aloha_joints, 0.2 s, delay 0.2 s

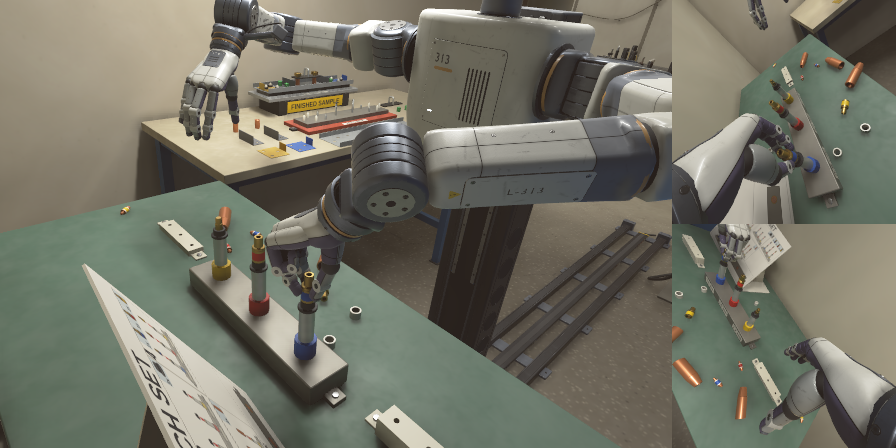R joints 72 82 -60 123 88 -65 12, 465 -302 232, 0 0 -100, 86 50 0, 96, tips 15 -12 123, 21 106 124, 4 106 125, -13 107 122, -28 104 102. L joints 96 42 -103 87 123 -54 -49, 577 128 152, 0 0 -100, -14 99 0, 9, tips 14 -35 124, 25 -60 126, 5 -58 125, -11 -43 56, -22 -42 51. Torso joints 691. Base. Camera 879 489 502, -60 -64 -48, -75 66 7
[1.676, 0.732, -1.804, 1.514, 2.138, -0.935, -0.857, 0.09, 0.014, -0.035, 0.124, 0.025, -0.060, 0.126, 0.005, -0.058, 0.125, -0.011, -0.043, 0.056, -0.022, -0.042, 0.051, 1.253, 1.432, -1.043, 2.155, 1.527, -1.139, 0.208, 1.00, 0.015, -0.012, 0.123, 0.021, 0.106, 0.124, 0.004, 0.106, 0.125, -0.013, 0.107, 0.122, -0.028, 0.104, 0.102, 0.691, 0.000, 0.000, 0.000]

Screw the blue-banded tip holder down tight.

[1.643, 0.741, -1.755, 1.525, 2.098, -0.954, -0.834, 0.00, 0.014, -0.044, 0.121, 0.024, -0.054, 0.124, 0.006, -0.055, 0.123, -0.011, -0.043, 0.055, -0.021, -0.041, 0.051, 1.244, 1.435, -1.041, 2.159, 1.524, -1.132, 0.208, 1.00, 0.015, -0.012, 0.123, 0.021, 0.106, 0.124, 0.004, 0.106, 0.125, -0.013, 0.107, 0.122, -0.028, 0.104, 0.102, 0.693, 0.000, 0.000, 0.000]
